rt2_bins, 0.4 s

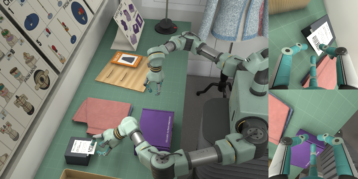R 487 -196 169, 0 0 -100, -100 -1 0, 27, tips 0 -23 146, 18 11 146, -18 10 146. L 718 163 84, 71 5 -71, 70 6 71, 38, tips 0 27 146, 23 -14 147, -23 -13 146. Base. Camera 336 1038 1286, 16 -73 -67, -98 -19 -2

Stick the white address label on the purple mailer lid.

0 128 128 128 128 128 128 200 128 128 128 128 128 128 128 128 128 129 128 127 128 128 129 186 128 128 128 128 128 128 128 128 128 128 128 128
